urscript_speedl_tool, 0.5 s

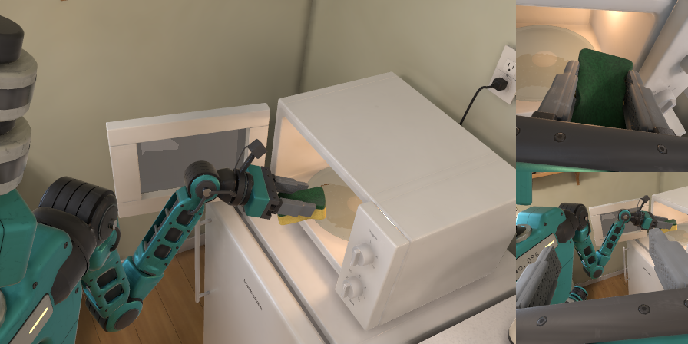R -33 485 186, -18 7 98, 98 -5 18, 94. L 144 734 762, 94 31 17, 17 0 -98, 48. Camera 1794, 5 66 75, 100 -7 0

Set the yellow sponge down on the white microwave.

speedl(in_tool([0.000, 0.000, 0.000, 0.00, 0.00, 0.00]), a=5) # right
rq_move(0) # right
speedl(in_tool([-0.052, -0.038, 0.032, 0.11, -0.02, -0.04]), a=5) # left
rq_move(127) # left
